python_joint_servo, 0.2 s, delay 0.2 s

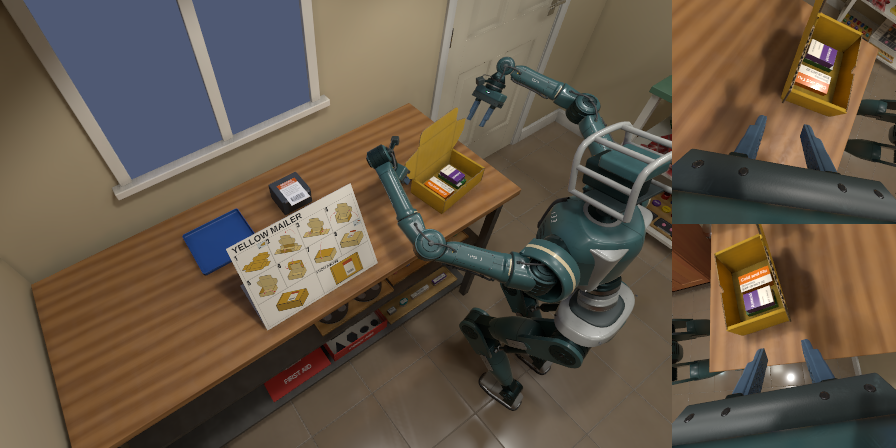R joints 110 35 -98 52 -47 92 -63, 582 -206 1022, -1 55 -83, 100 -7 -6, 48. L joints 96 35 -66 54 -71 100 -54, 585 213 1015, 2 -54 -84, -99 -13 6, 48. Torso joints 260. Base. Camera -67 1029 2095, 48 -38 -79, -67 -74 -5
right.servo_j([1.925, 0.603, -1.711, 0.902, -0.820, 1.613, -1.103])
right.gripper.move(0.048)
left.servo_j([1.669, 0.607, -1.152, 0.946, -1.247, 1.753, -0.946])
left.gripper.move(0.048)
torso.move(0.260)
base.move(0.000, 0.000, 0.000)

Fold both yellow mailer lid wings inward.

right.servo_j([1.883, 0.462, -1.686, 0.630, -0.813, 1.723, -1.308])
right.gripper.move(0.051)
left.servo_j([1.720, 0.471, -1.167, 0.670, -1.257, 1.854, -1.171])
